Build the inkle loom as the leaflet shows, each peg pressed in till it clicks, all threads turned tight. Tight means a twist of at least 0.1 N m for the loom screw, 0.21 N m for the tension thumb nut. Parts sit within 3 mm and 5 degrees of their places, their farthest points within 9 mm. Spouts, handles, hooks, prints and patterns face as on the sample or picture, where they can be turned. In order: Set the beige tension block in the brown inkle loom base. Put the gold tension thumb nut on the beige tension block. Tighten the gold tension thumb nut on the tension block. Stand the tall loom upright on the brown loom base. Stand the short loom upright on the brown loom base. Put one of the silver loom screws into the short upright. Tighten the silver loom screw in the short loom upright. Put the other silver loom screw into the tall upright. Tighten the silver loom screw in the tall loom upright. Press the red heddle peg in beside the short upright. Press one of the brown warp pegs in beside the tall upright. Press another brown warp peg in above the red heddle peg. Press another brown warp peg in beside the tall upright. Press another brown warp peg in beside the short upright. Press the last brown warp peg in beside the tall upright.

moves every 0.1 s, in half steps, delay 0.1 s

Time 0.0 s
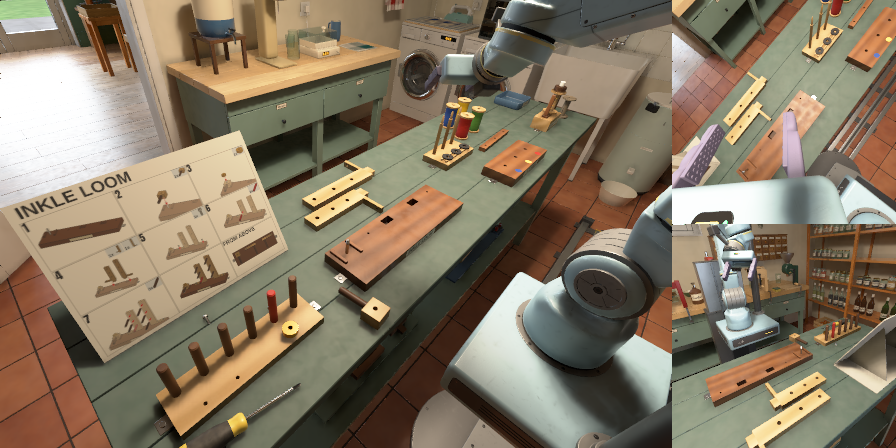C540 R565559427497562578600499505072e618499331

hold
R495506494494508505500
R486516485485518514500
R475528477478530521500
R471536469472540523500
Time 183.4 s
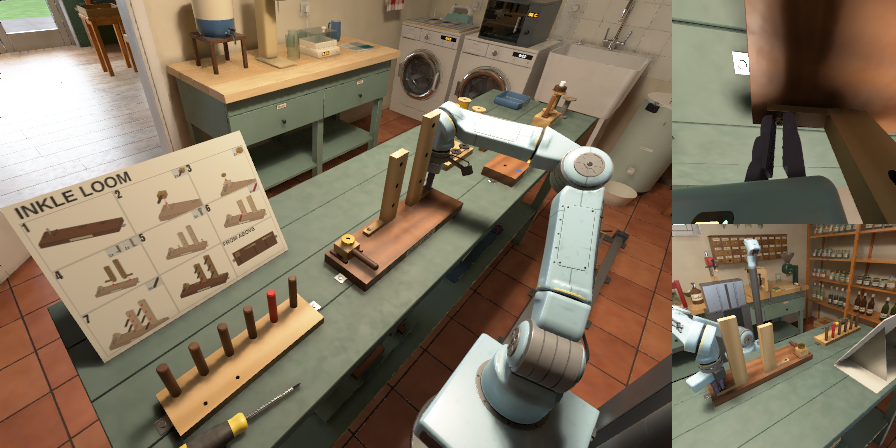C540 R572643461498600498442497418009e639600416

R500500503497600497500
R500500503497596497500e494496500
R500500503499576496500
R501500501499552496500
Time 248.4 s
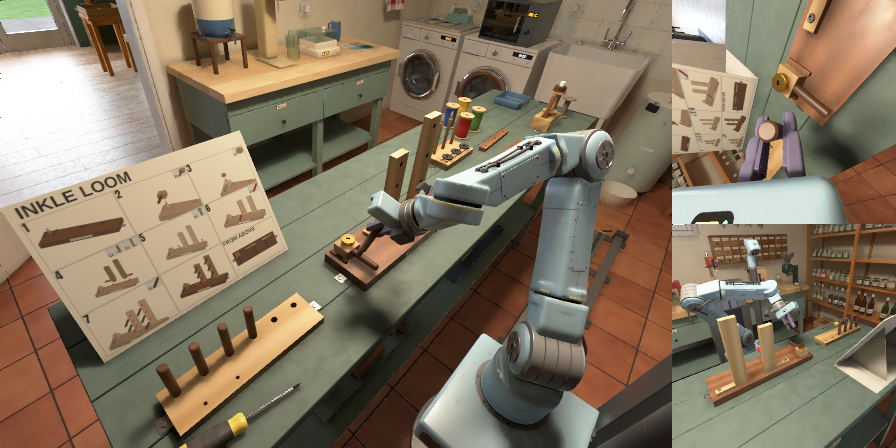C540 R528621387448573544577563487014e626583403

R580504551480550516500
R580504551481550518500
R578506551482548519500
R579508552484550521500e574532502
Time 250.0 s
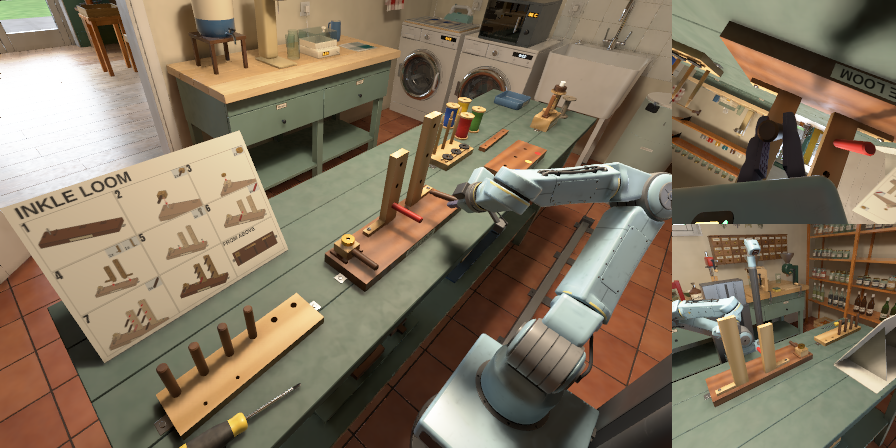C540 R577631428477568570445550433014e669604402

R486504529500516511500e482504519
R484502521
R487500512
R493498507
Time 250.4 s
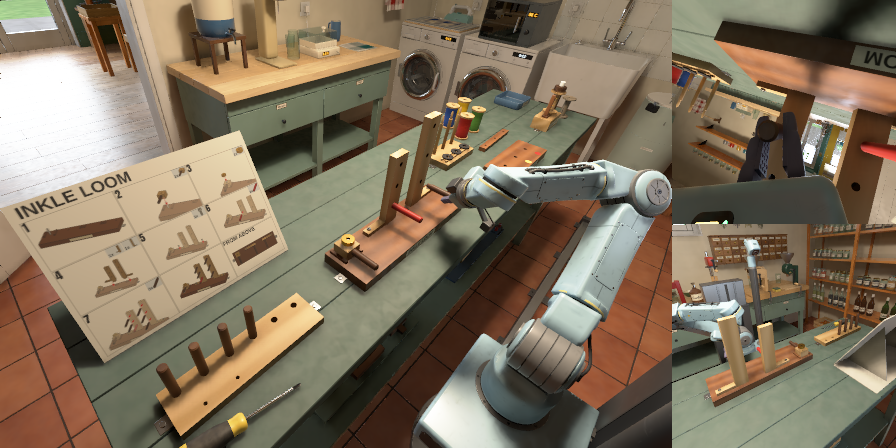C540 R574631433479567571438547438014e666604405

R496500504
hold
hold
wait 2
R493500510500498500500
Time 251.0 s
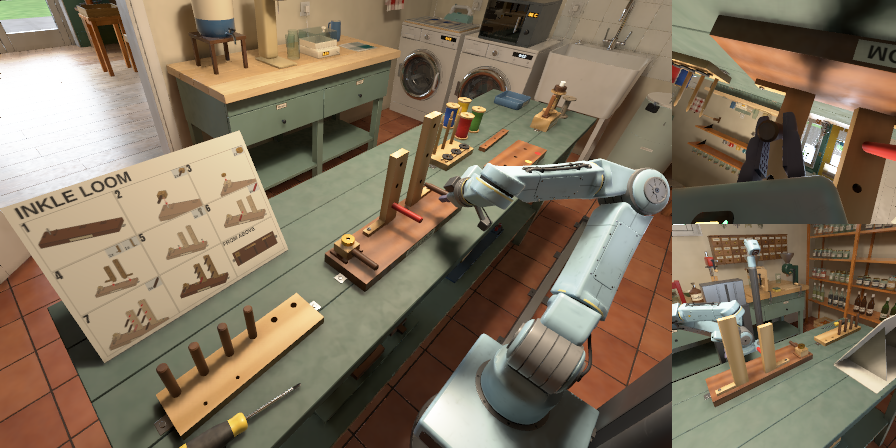C540 R574631433479567571438547437014e665604405

R487500518
R487502515500498500500
R491500508
R493500507
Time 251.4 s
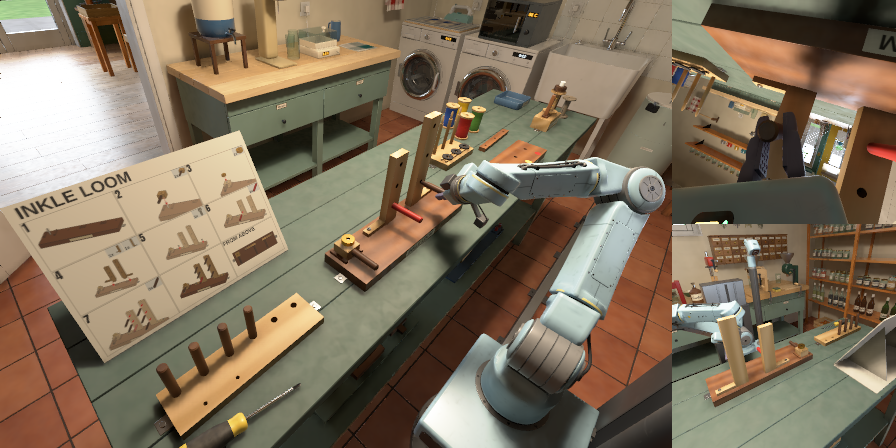C540 R571632436478567571439547437014e663605407

R493500507
hold
hold
hold
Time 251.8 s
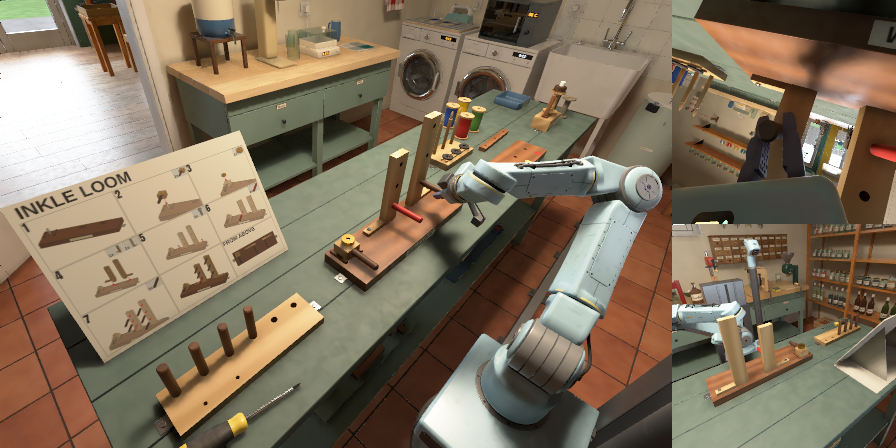C540 R571631437478567571438547437014e663604407

R494500505
R491500508
R488500511
R488500511
R488502511
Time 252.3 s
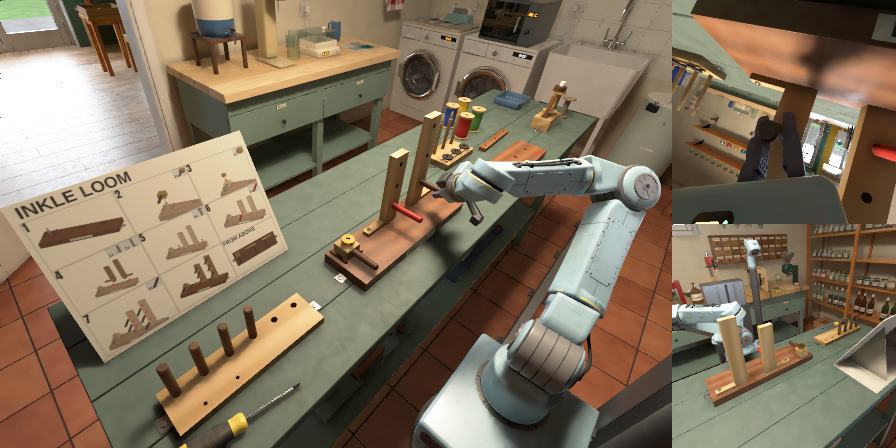C540 R570631438478567571438547437014e661604408

R490502510
R490502510
R488502511
hold
hold
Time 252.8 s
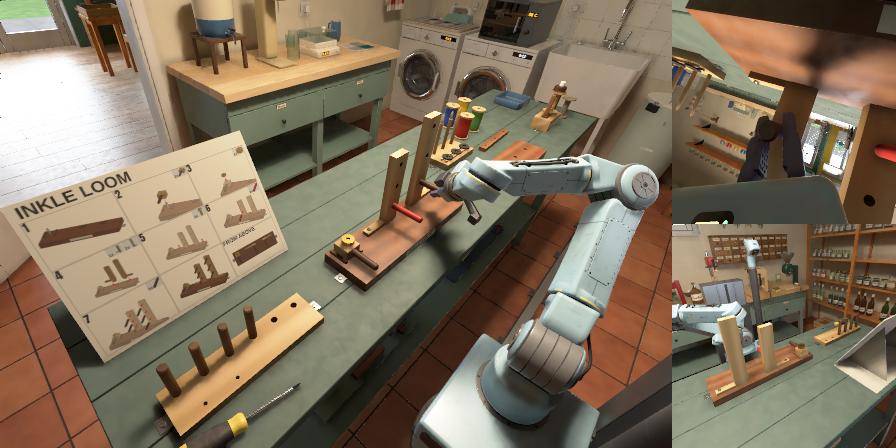C540 R569631439478567571438547437014e661604408

R494502505
R499500501
R501500499
hold
R500500497
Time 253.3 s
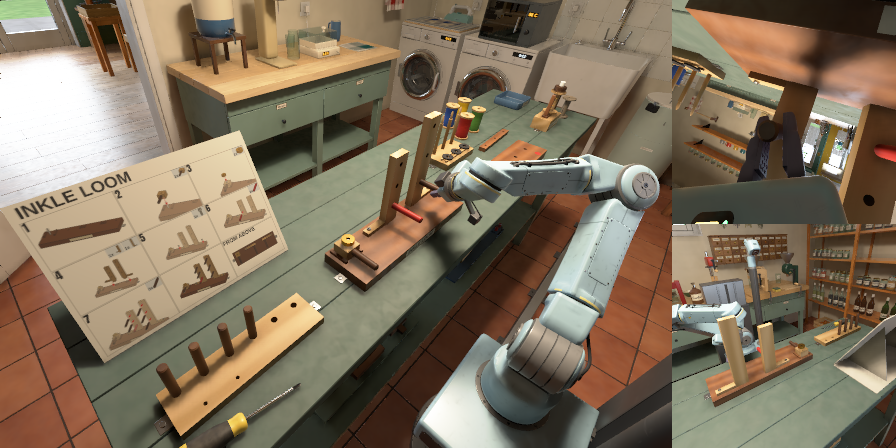C540 R569631439478567571438547437014e661604408

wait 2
R500500497500500500513
R500496497
R505484482e503496494
R505472465500496497500
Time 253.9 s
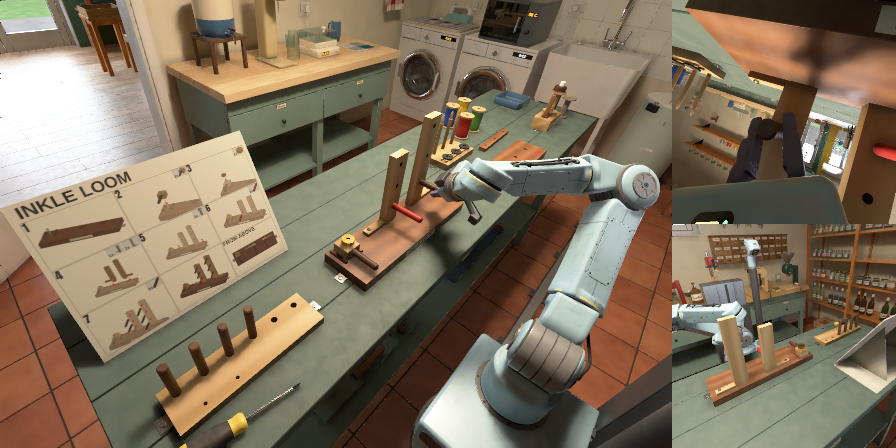C540 R569630437478567571438547437027e661603407

R499468449502484490500
R489468439502472479500
R481474441504462472500
R472482447507456469500
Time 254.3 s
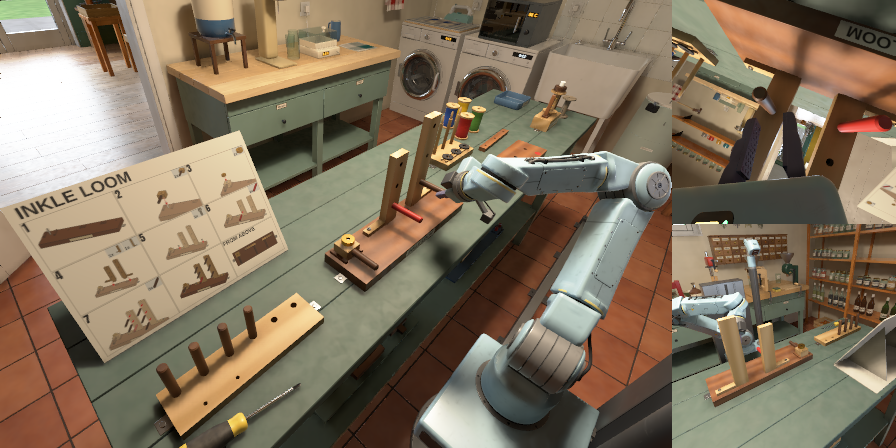C540 R567623425474568568458555428027e660598402

R466488447507452469500e476484501
R462490445508452471500e470484506
R455490443509452472500e465480503
R451490439509452472500e458476501
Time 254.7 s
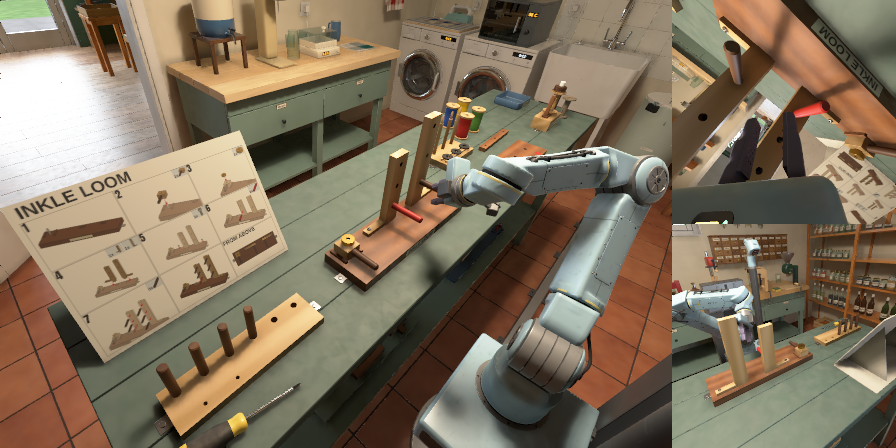C540 R559621413466571562499566425027e654593402

R447494437511452473500
R444494437512452475500
R441494434513450476500
R437496433513450476500
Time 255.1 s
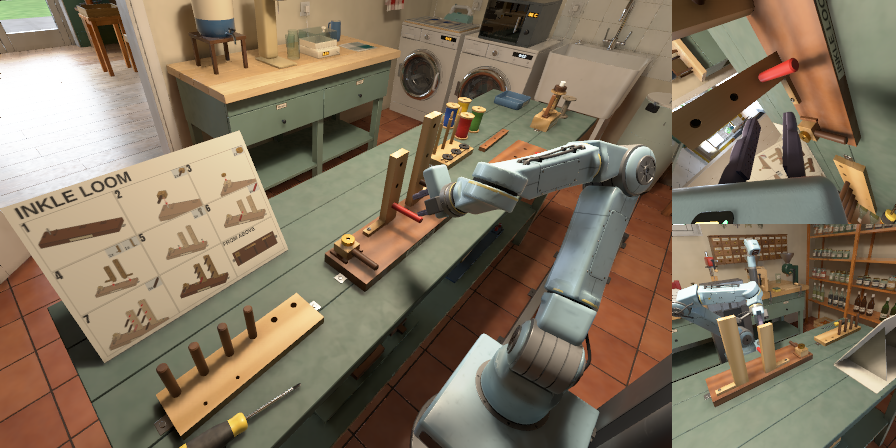C540 R547619399459573555538568438027e643587402

R434498430515452478500e429474498
R431498430516450479500e427474495
R431498433518450481500e427474489
R430500431519450482500e427476484
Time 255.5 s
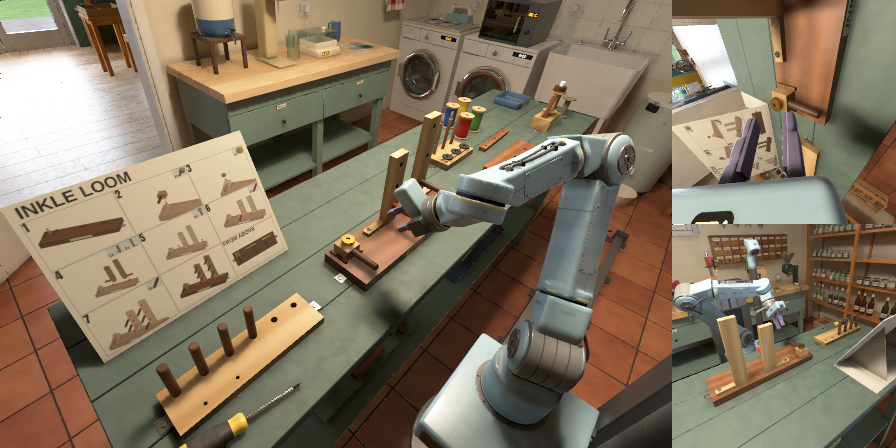C540 R532619384452574548568566467027e627581400

R429502433520452484500e427478478
R429502433520450484500e427478475
R428502435522450485500e430480472
R427504437523450487500e432484471
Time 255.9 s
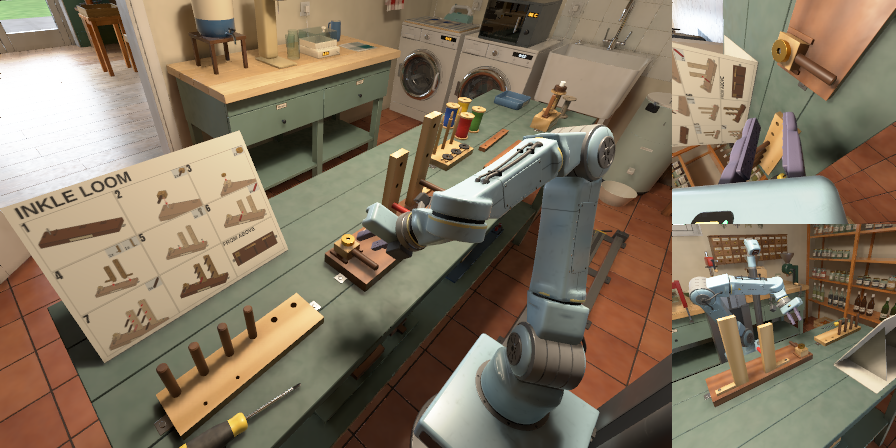C540 R516619369445573540581558506027e611576394

R430504440524452488500e433488470
R430504440526452490500e433490470
R431506444526452490500e436492472
R431508447527450491500e439498475
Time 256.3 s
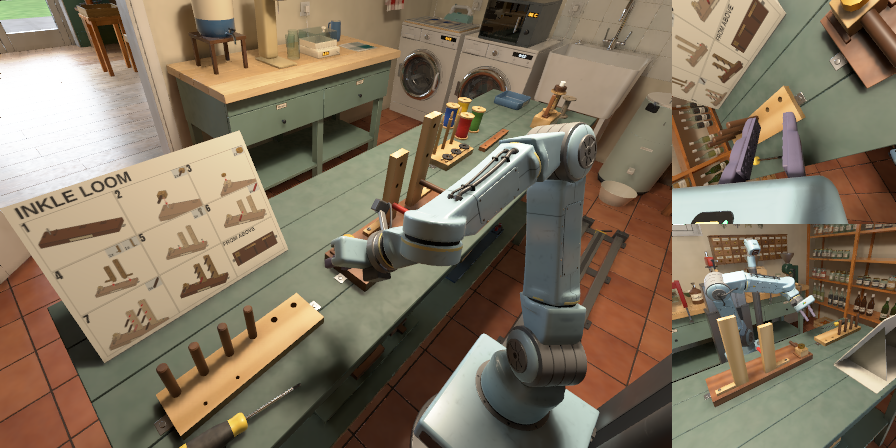C540 R501621356439572533577545545027e597573387

R434508453529450492500e441502478
R438510457529452492500e444506481
R439512461530454494500e445508486
R443514466531454495500e448512491
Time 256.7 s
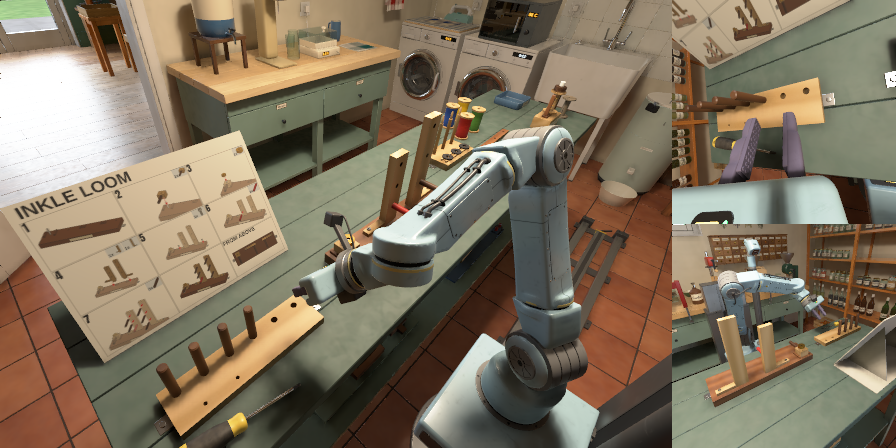C540 R487623346432569526557527578027e585574383

R446516471533454497500e452514496
R447516476531456498500e455516499
R451520483526466498500e456518500
R455524490518476499500
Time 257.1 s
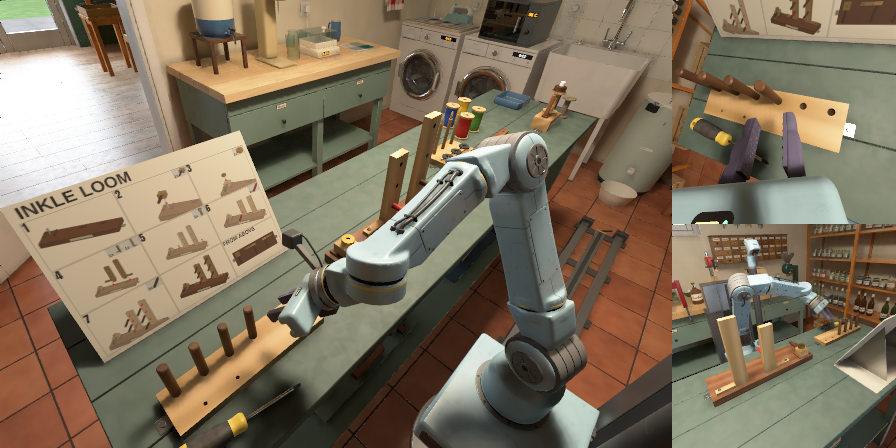C540 R476626341427565519530506595027e574577382

R466522496508486500500
R479516501503494500500
R489510502
R493506501
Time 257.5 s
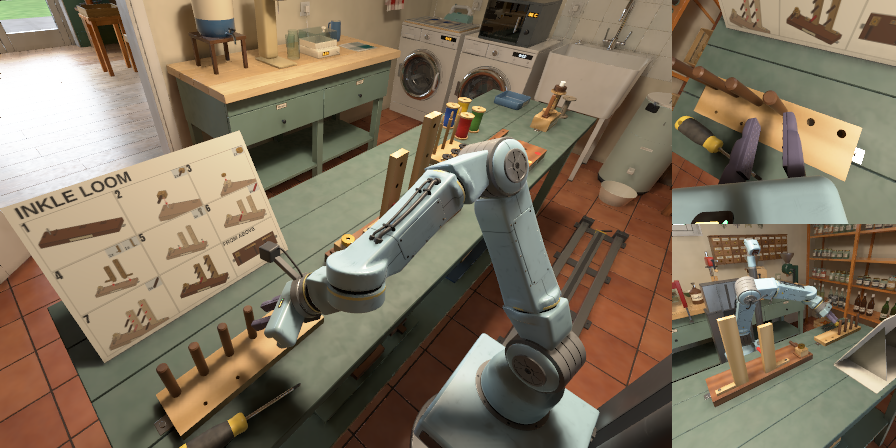C540 R470630340426565517524501597027e569580382

R496504501
R497502500
R499500501
hold
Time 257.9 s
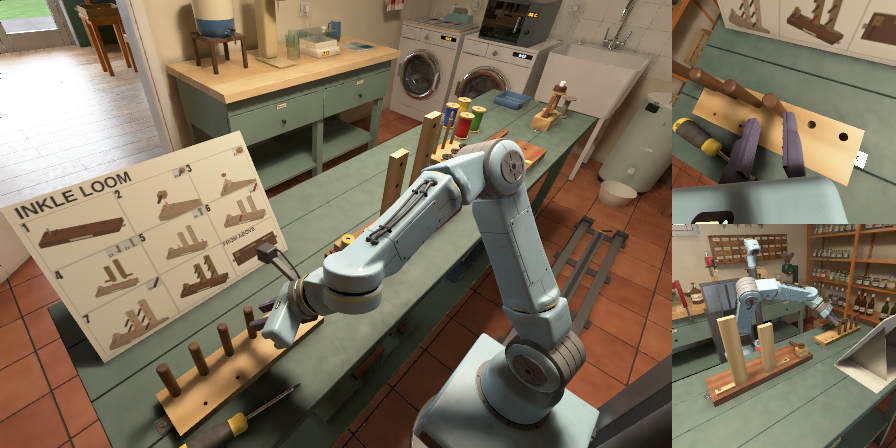C540 R469631341426565517524501597027e569580382

hold
hold
R490510504
R480518505500502500500
R474522508
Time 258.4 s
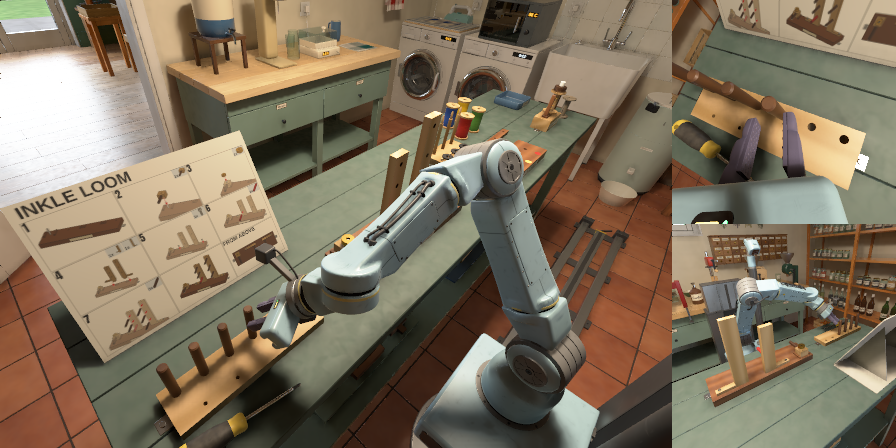C540 R467633341426565518524501597027e566582382

R476520503
R479518504
R484514498
R493506498
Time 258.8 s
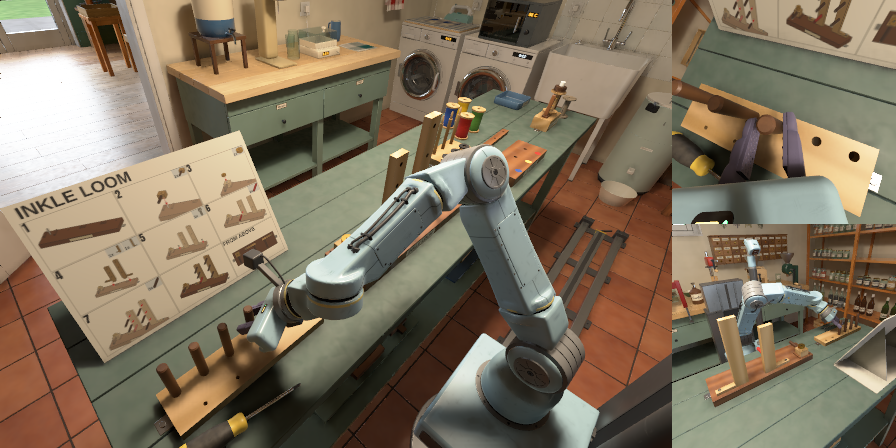C540 R463636342426565518525501597027e562584382

hold
R500500500
R500502500500500500472
hold
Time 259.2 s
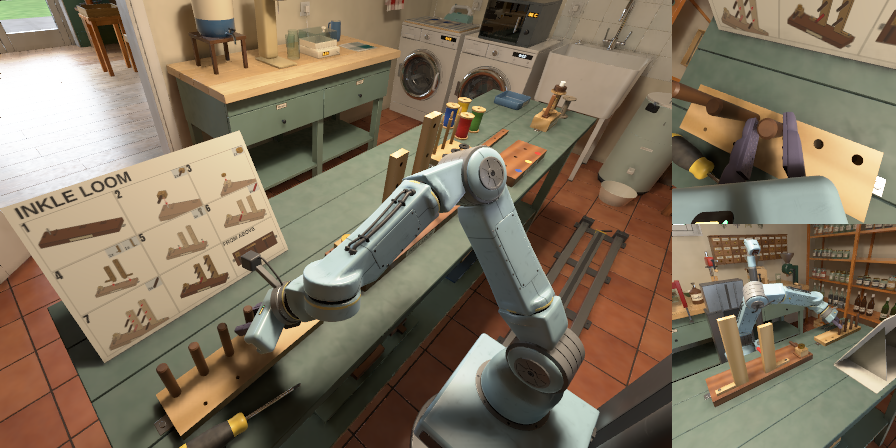C540 R462637342426565518525501597026e562585382

hold
hold
hold
hold
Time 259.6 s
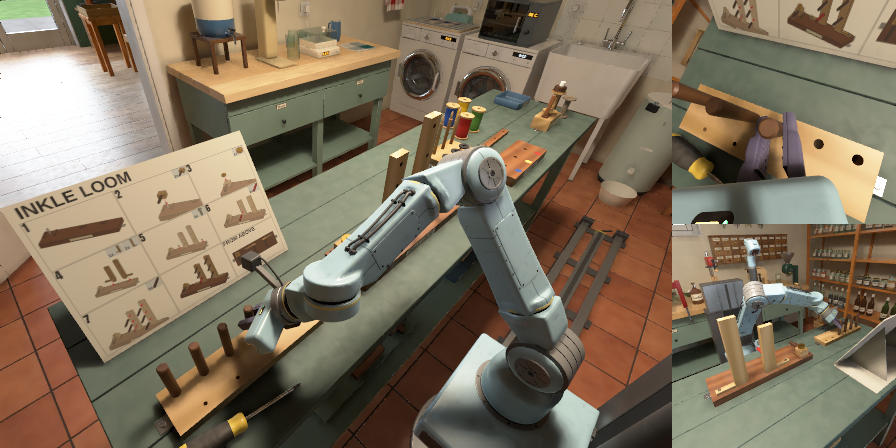C540 R462637342426565518525501597014e562585382

hold
hold
R500480500e504498502
R501460501499502501500e511492498
R511448506490512501500e521484494
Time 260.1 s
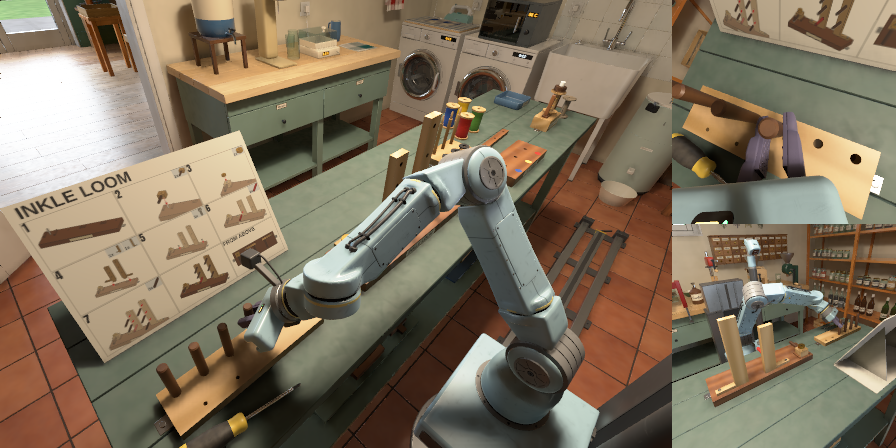C540 R463633342426564518525502597014e563584382

R522450512480526502500e529480492
R531460518472538502500e531480495
R537472522467544503500e533482497
R543480525469546505500e537482498
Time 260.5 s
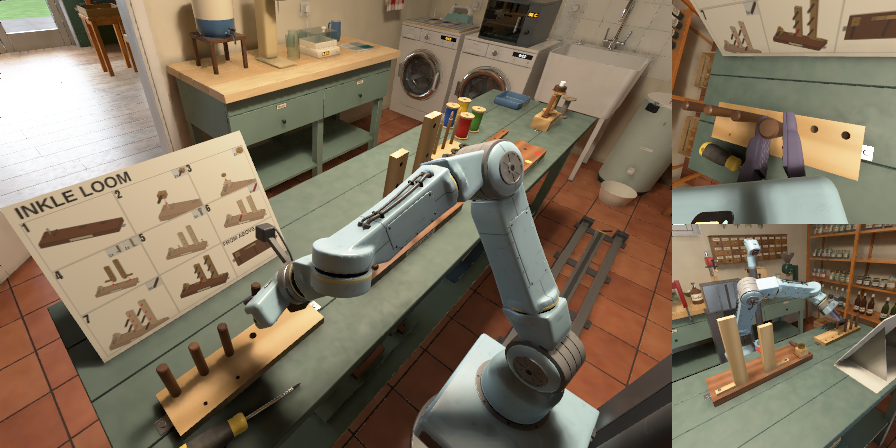C540 R469624345430567523548521585014e570580381

R549484526469546505500e541480500
R554486529470548506500e545480501
R560488534471548508500
R562492537473548509500
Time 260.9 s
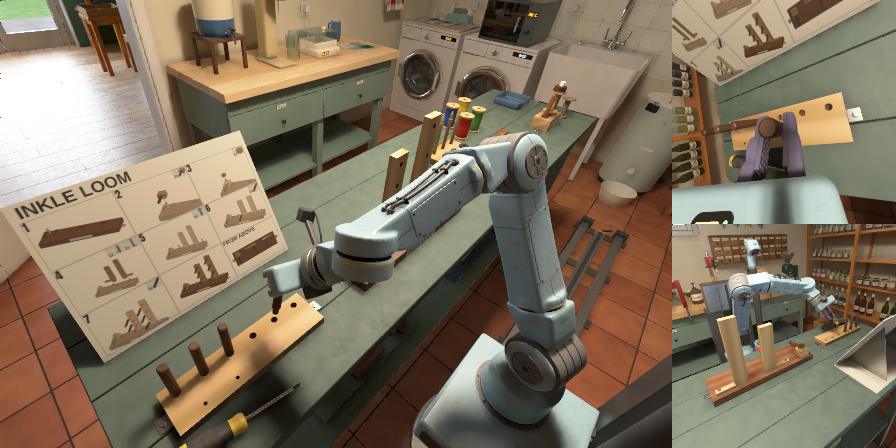C540 R481621352436570531572540557014e580575382

R568494540471548510500
R571494540473548512500e562488513
R574494543473550512500
R574498543476548512500
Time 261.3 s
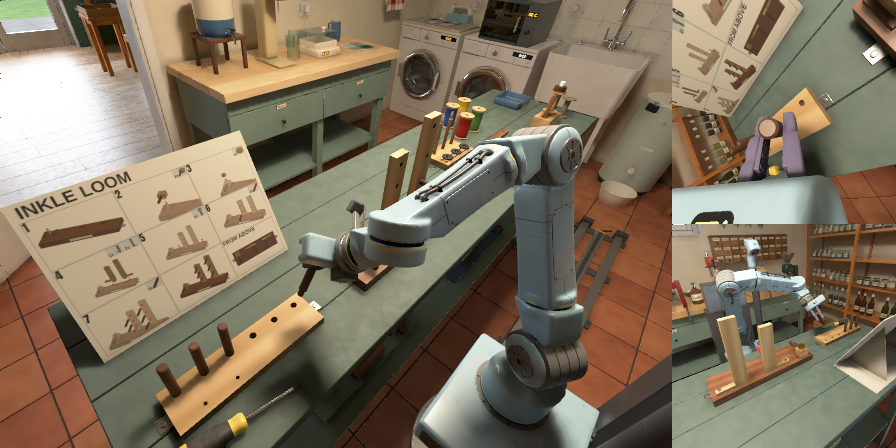C540 R496619360442572538581555518014e593572384

R578498545477550513500
R579500546478550515500e564504522
R579500549478550518500e564510530
R576500549480550519500e564512528
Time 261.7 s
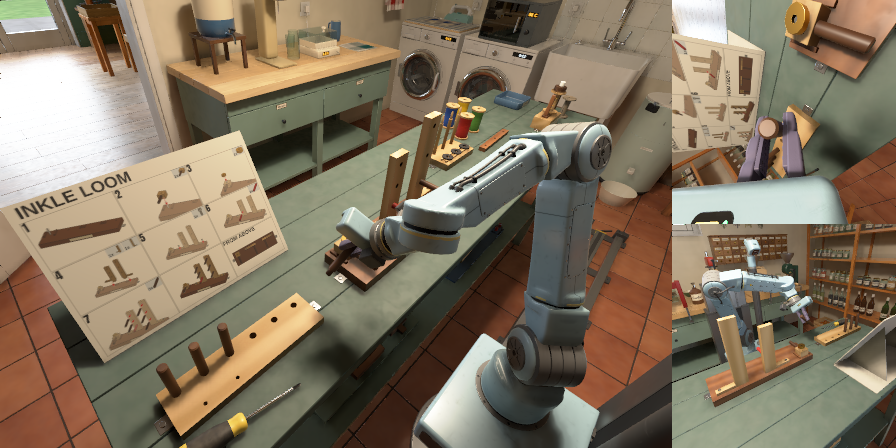C540 R513619370449573546573564478014e608573389

R578502548481550518500e564514525
R576502549482550519500
R573502549484548521500
R571502549484550521500
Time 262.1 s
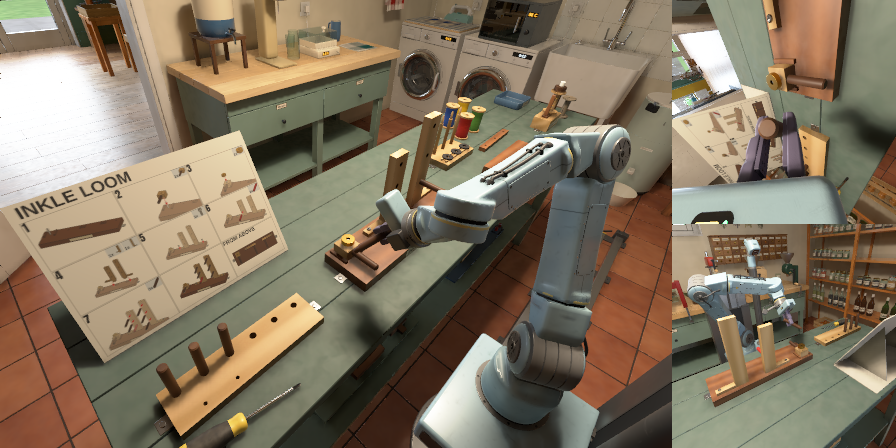C540 R530620381457573553548568445014e622576394

R568502549485550522500
R564504547487548524500
R558504547488548525500
R552502547489548527500
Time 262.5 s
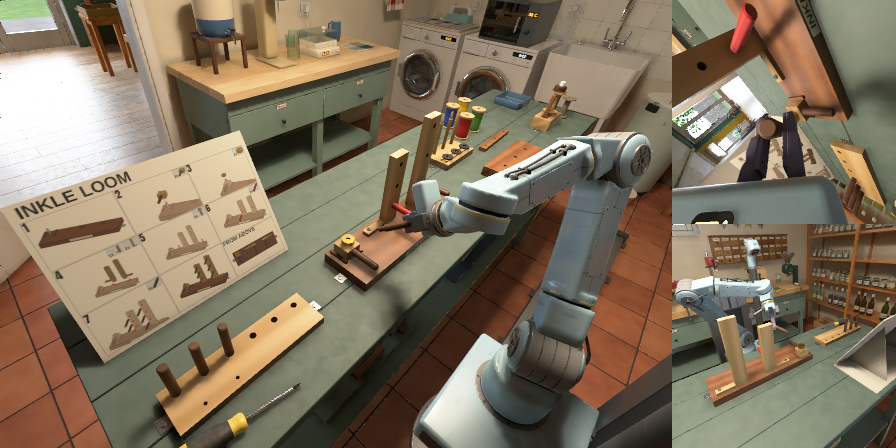C540 R544620391464572559512567426014e635580396

R548502545491548528500
R543502542492548529500
R534502539492548529500
R527502540492548529500e517508503
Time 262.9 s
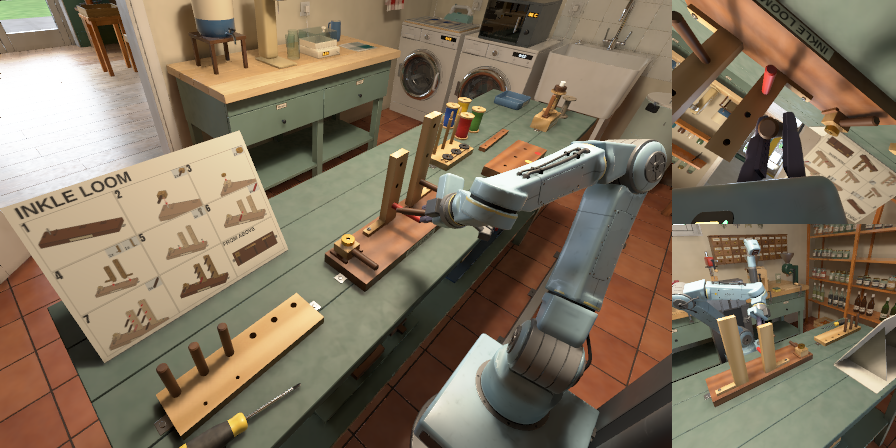C540 R553621400472569566470559425014e643583396

R519502540495544530500
R504500540496536525500
R495500538498528518500
R486500529500516511500
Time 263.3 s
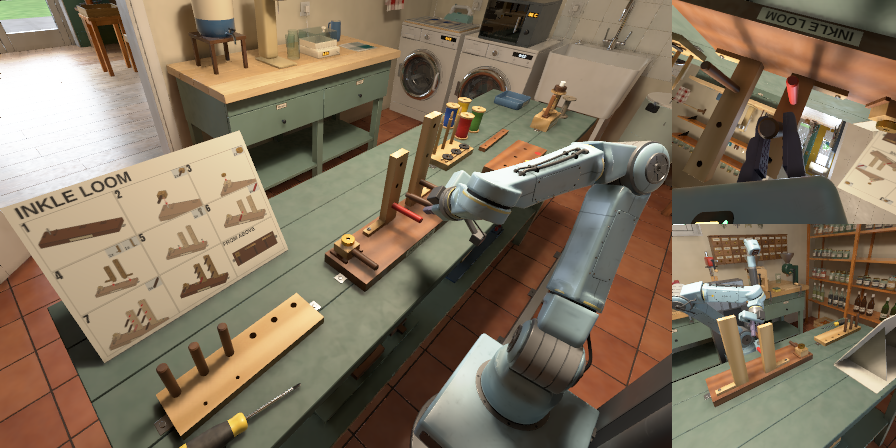C540 R555621409478567571440548436014e644584397

R485498519
R488500511
R493500507
R496498504
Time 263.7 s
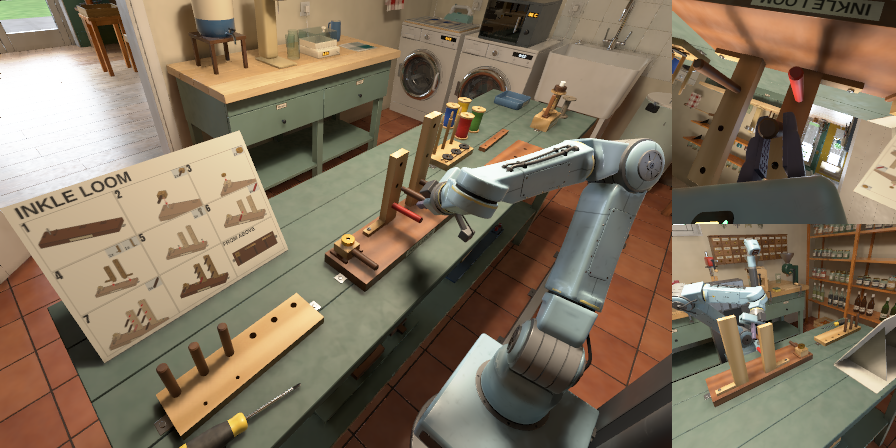C540 R552621412478567571438547437014e642583397

R497500503
hold
hold
hold
R496500504
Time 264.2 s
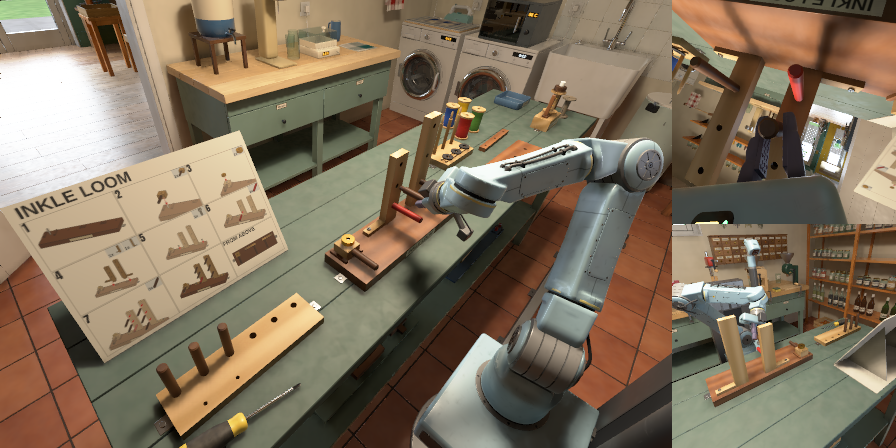C540 R552621412478566571438547437014e641583397

R491502508
R491502508
R493500507499498501500
R493500507
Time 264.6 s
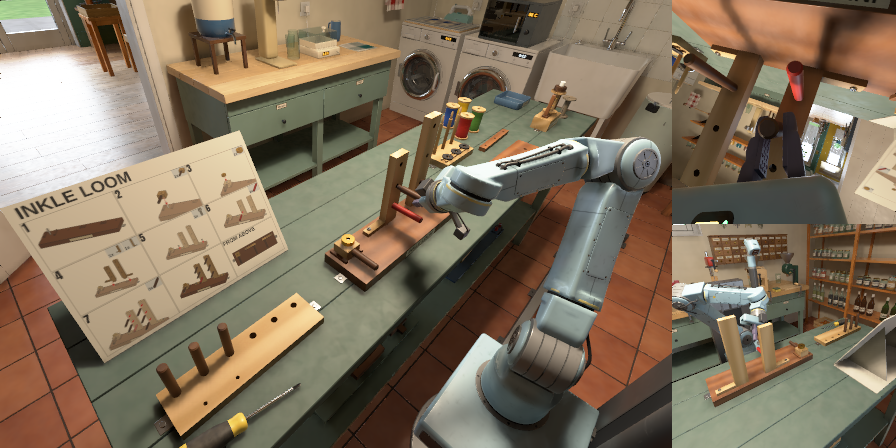C540 R550621414478567571439547437014e640583398

R493500507500500500500
hold
hold
hold
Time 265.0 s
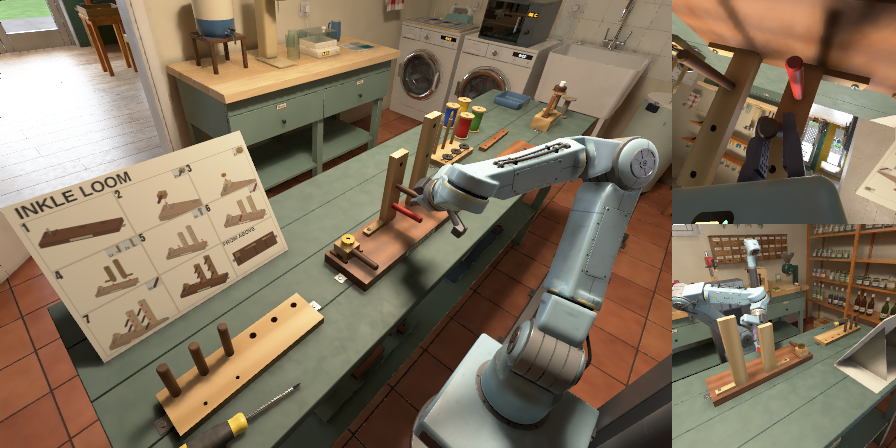C540 R550621415478567571438547437014e640583398

R496500504
R491500508
R490500510
R490502510
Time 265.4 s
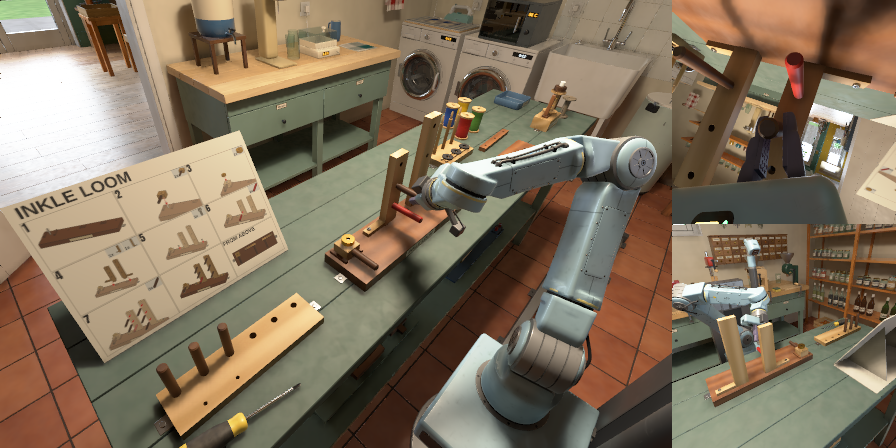C540 R549621416478567571438547437014e639583398

R490502510
R490502510
R491502508
R490504510
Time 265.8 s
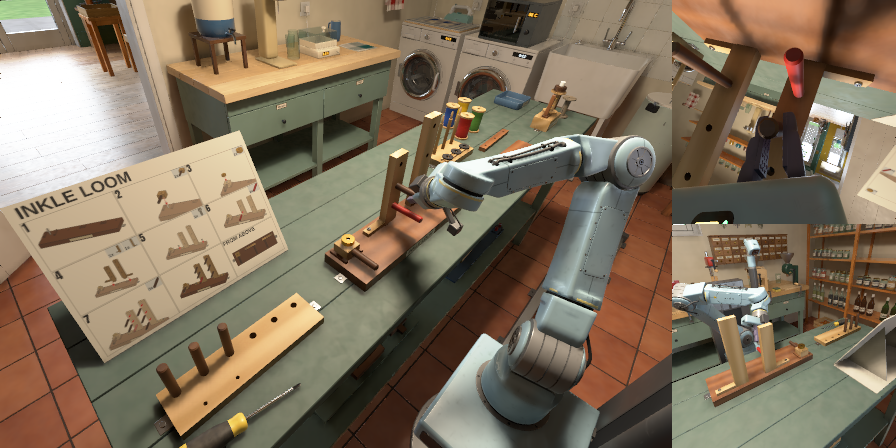C540 R548621417478567571438547437014e638583399

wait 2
R496502504
R500500500
R501500499
R503500497
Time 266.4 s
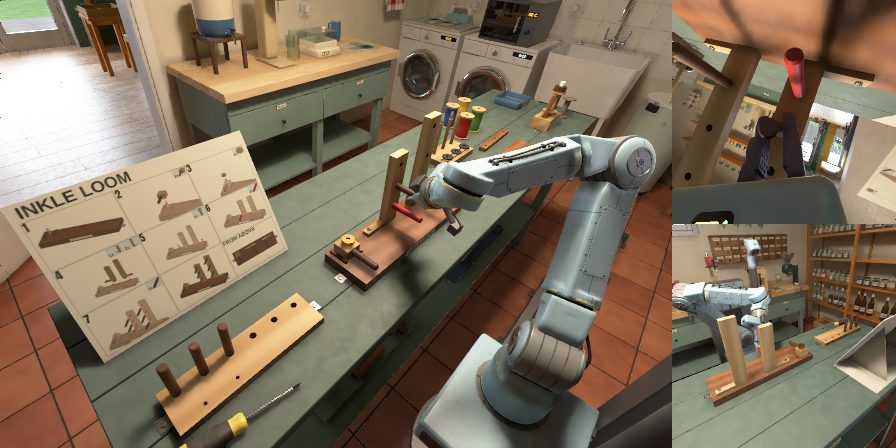C540 R548621417478567571438547437014e638583398

hold
hold
R500500497499500499514
R500496494
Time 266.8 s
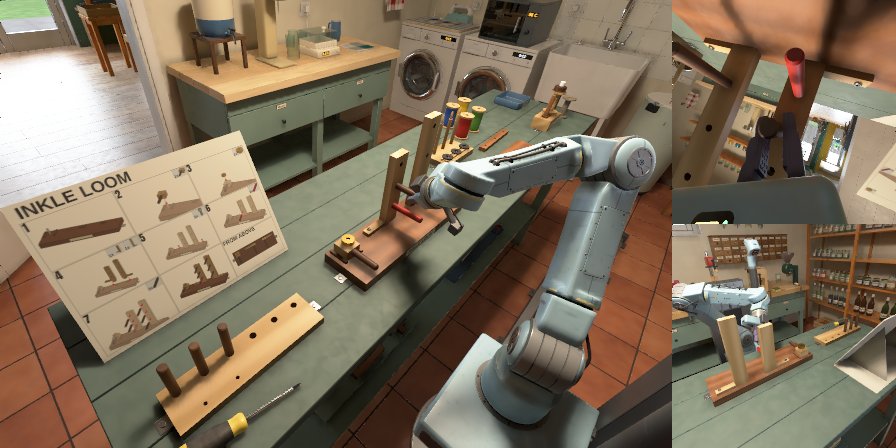C540 R548621417477567571439547437014e639583399

R503486480
R507472466501498499500e503492486
R502466452502486490500
R492468445502472479500
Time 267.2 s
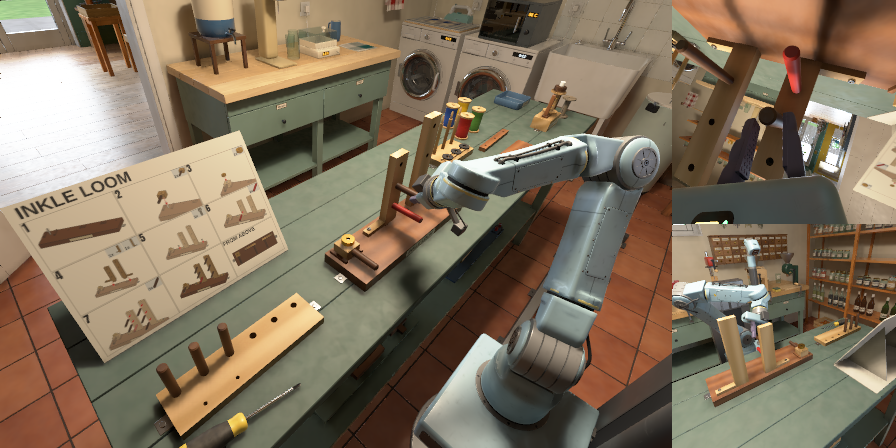C540 R549617411477567571441548435028e639581396

R483478444504460472500
R475488450507454469500
R470492454507454469500
R468494451508452471500
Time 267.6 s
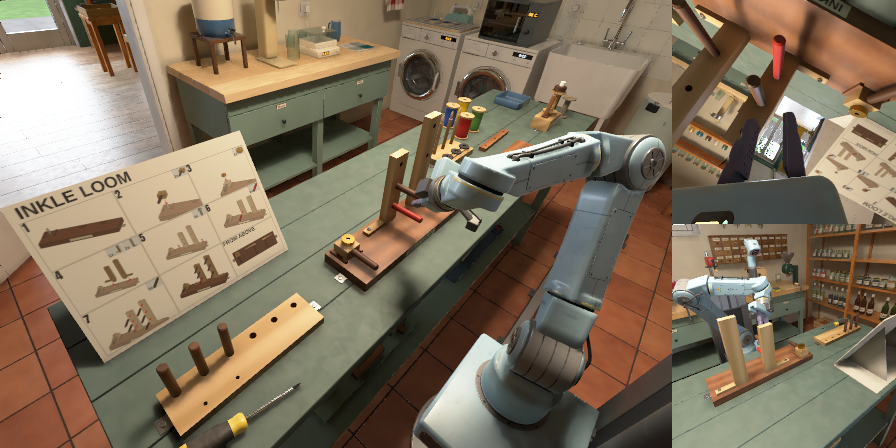C540 R545613400471570566474560424028e635578393

R463496449509452472500
R459496448509452472500
R454498445511452473500
R452502446512452475500
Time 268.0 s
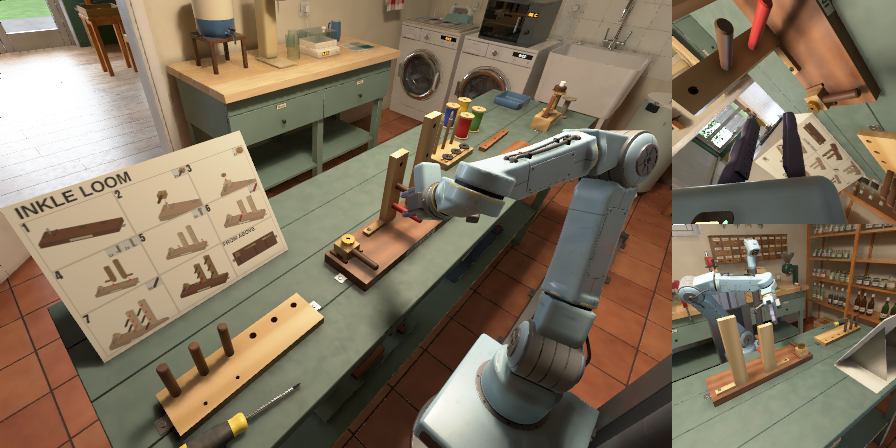C540 R536611388464572559515567427028e628576391

R448502442513450476500e449490496
R445502442515450478500
R444506443516452479500
R441506440516450479500
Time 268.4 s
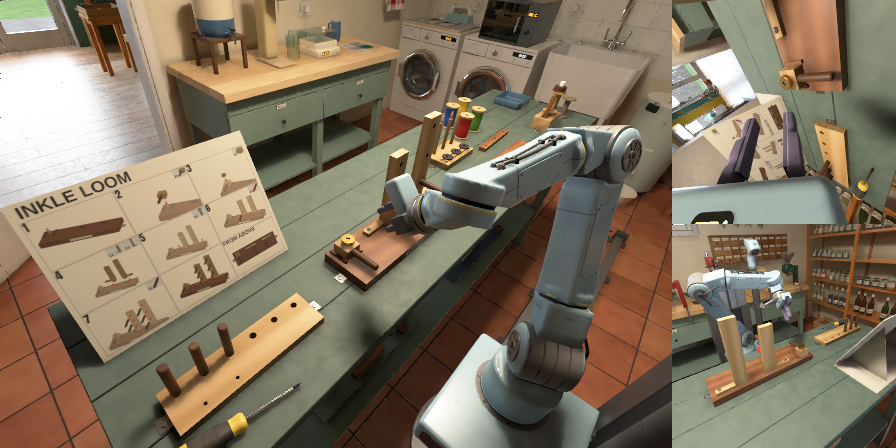C540 R525612376456573552551568447028e616573388

R441506440518450481500
R440508441519450482500
R437510441520450481500
R438510443520450484500
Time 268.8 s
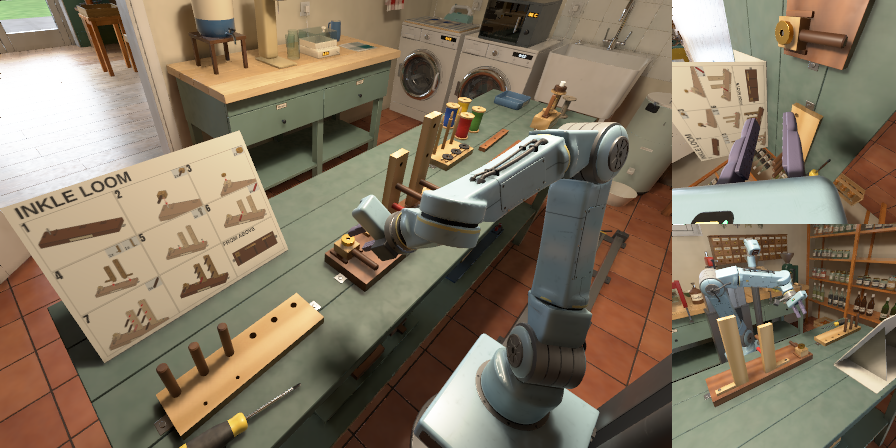C540 R511614363449574545575563481028e605570381

R438510443522450485500e446496477
R438510446523450487500e443500480
R437512447524450488500e443502480
R438512451526452490500e443506483
